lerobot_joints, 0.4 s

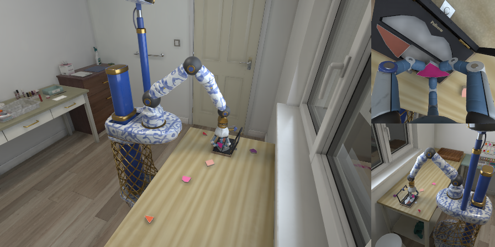R joints -2 44 11 109 -15 29 108, 494 83 30, 0 0 -100, 9 -100 0, 31, tips 0 -25 132, 19 10 133, -20 11 132. Torso joints 547. Base. Camera 670 -980 809, -32 80 -50, 93 36 0
{"j1.pos": -2.1, "j2.pos": 43.5, "j3.pos": 10.8, "j4.pos": 108.7, "j5.pos": -15.0, "j6.pos": 29.1, "j7.pos": 107.7, "grip.pos": 22, "thumb_x.pos": 0.0, "thumb_y.pos": -25.5, "thumb_z.pos": 132.4, "index_x.pos": 18.7, "index_y.pos": 10.2, "index_z.pos": 132.8, "middle_x.pos": -20.3, "middle_y.pos": 11.1, "middle_z.pos": 132.3, "t1.pos": 547.5, "forward.pos": 0.0, "left.pos": 0.0, "turn_left.pos": 0.0}

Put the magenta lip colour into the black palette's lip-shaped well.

{"j1.pos": -2.9, "j2.pos": 45.0, "j3.pos": 10.0, "j4.pos": 108.1, "j5.pos": -14.7, "j6.pos": 28.1, "j7.pos": 108.9, "grip.pos": 11, "thumb_x.pos": 0.0, "thumb_y.pos": -24.4, "thumb_z.pos": 131.8, "index_x.pos": 14.8, "index_y.pos": 8.5, "index_z.pos": 131.0, "middle_x.pos": -17.0, "middle_y.pos": 9.4, "middle_z.pos": 130.8, "t1.pos": 547.5, "forward.pos": 0.0, "left.pos": 0.1, "turn_left.pos": 0.0}
